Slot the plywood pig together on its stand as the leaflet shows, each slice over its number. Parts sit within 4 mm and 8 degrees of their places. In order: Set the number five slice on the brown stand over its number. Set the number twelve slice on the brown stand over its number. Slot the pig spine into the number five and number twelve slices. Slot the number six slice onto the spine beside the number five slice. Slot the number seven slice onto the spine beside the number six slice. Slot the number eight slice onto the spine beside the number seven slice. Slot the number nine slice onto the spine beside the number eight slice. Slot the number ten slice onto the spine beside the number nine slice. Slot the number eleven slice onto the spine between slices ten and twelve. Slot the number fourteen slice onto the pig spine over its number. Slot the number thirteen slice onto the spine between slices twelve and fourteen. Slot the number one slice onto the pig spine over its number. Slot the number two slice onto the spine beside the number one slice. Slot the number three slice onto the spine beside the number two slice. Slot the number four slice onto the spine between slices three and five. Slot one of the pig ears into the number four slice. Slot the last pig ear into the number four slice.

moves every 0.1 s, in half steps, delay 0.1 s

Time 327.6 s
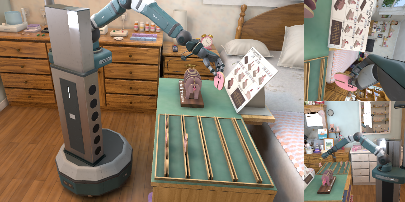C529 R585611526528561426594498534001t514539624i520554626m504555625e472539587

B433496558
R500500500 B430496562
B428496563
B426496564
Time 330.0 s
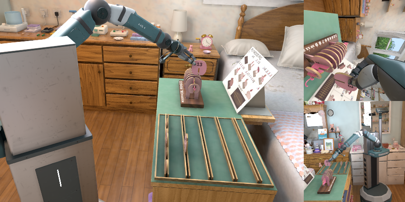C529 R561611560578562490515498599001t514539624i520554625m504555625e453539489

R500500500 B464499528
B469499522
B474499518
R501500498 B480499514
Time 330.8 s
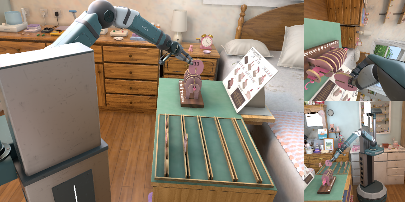C529 R558611560579561500502498600001t514539624i520554625m504555625e460539476

hold
hold
R501518503501502503500 B500500500
R501536506504502505500
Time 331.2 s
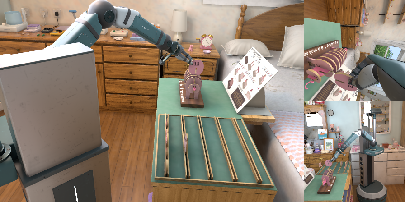C529 R558611560579561500502498600001t514539624i520554625m504555625e460539476

R501546506502502504500
R501542503
R498526499
R498510499
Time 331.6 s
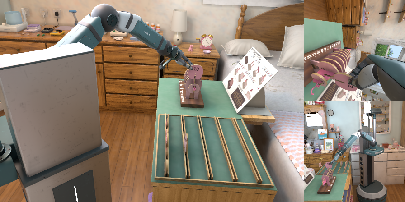C529 R558619561577563500503497600001t514539624i520554625m504555625e462543478

hold
hold
R500502500
R502508501
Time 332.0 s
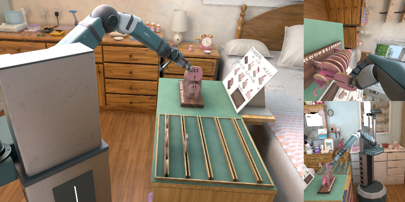C529 R558621561577563500503496600001t514539624i520554625m504555625e462543478

R500520500
R500534500
R500540500
R500538500
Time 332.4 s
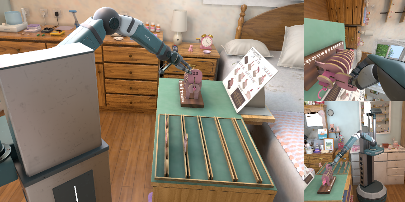C529 R558626561577563500503497600001t514539624i520554625m504555625e463545479

R498524499
hold
R500500500t503515495i500489496
hold
hold
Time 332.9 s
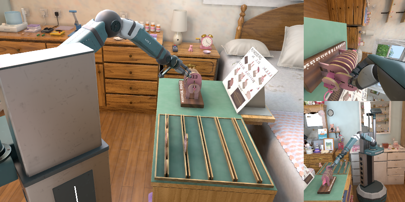C529 R558630561577563500503496600001t515539624i521554626m504555625e465548480

R500500500
R501504498
R501514498
R500524500
R500528500
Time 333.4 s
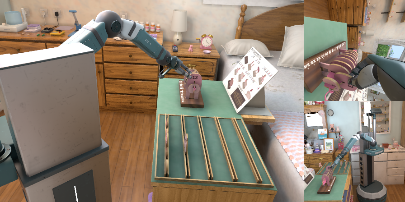C529 R558631560577563500503496600001t515538624i522554626m504555625e465549481

R500526500
R500516500
hold
hold
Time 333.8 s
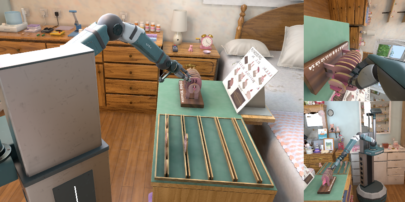C529 R558636560577563500503496600001t515538624i522554626m504555625e466551482

hold
Rt501508497i499495498m500497499
Rt500501500i500499500m500499500
R501500498t500498500i500502500m500502500
Rt500497500i500504500m500504500
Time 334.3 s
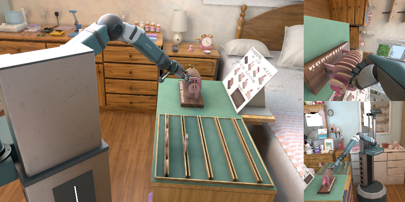C529 R558636561577563500503496600002t515538625i521555626m504555625e466551482

hold
Rt500498500
hold
Rm500502500
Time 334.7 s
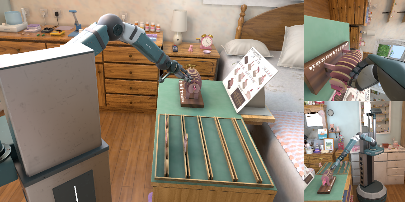C529 R558636560577563500503496600008t515535625i521558626m504558625e466551482

R498500499
R497498501502500501500
R490488501
R477472500500498500500
R467454489i500501500m500498500
